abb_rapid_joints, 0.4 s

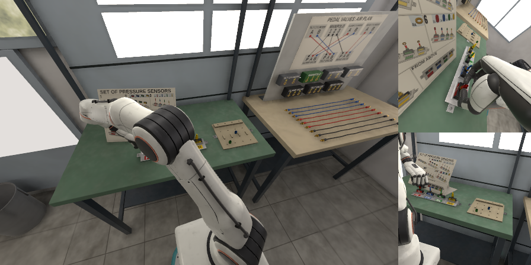R joints -37 33 77 -65 119 98, 559 249 916, 0 1 -100, -15 -99 -1, 6, tips 24 47 154, 26 86 156, 9 62 93, -13 59 82, -32 58 74. Torso joints 422. Base. Camera 20 134 1492, 68 -21 -70, -30 -95 0
MoveAbsJ [-37.3,33.3,77.2,-64.9,119.3,98.2], vmax, fine, tool0;
g_MoveTo 6.0;
Set_thumb [23.6,47.0,153.9];
Set_index [25.9,86.2,156.4];
Set_middle [9.0,62.4,92.9];
Set_ring [-13.4,58.9,82.2];
Set_little [-31.7,58.2,74.3];
Set_torso [421.7];
Set_base [0.0,0.0,0.0];

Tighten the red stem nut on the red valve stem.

MoveAbsJ [-40.0,16.5,101.8,-63.0,79.6,85.9], vmax, fine, tool0;
g_MoveTo 6.1;
Set_thumb [24.6,46.9,154.9];
Set_index [25.1,86.8,156.4];
Set_middle [9.0,61.2,102.9];
Set_ring [-14.5,57.1,90.4];
Set_little [-30.6,56.5,81.5];
Set_base [0.0,0.1,0.0];
